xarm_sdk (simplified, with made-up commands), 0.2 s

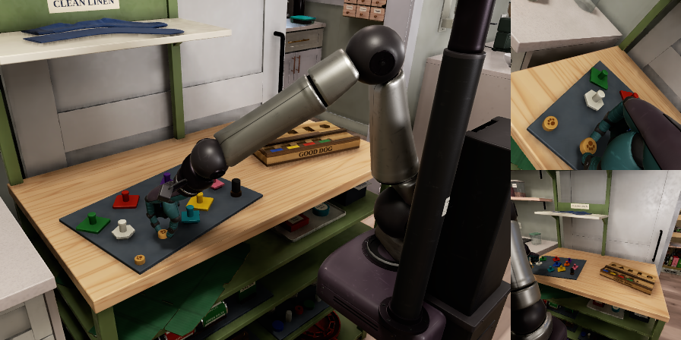R 413 374 63, 5 1 -100, 95 32 5, 8, tips 16 30 124, 15 62 125, 7 44 64, -10 41 58, -22 41 52. Base. Camera -322 758 625, 67 -59 -45, -66 -75 2
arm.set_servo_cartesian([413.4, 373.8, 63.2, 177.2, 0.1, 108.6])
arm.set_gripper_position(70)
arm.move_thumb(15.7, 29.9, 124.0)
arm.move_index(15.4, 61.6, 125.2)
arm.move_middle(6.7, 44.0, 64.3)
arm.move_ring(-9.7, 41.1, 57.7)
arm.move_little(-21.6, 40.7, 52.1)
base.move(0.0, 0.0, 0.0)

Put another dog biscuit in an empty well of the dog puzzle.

arm.set_servo_cartesian([453.0, 323.9, 88.3, 177.4, -0.4, 112.4])
arm.set_gripper_position(0)
arm.move_thumb(16.6, 36.2, 122.5)
arm.move_index(16.4, 55.4, 123.7)
arm.move_middle(6.7, 44.4, 64.2)
arm.move_ring(-10.2, 41.6, 57.2)
arm.move_little(-21.4, 41.1, 51.7)
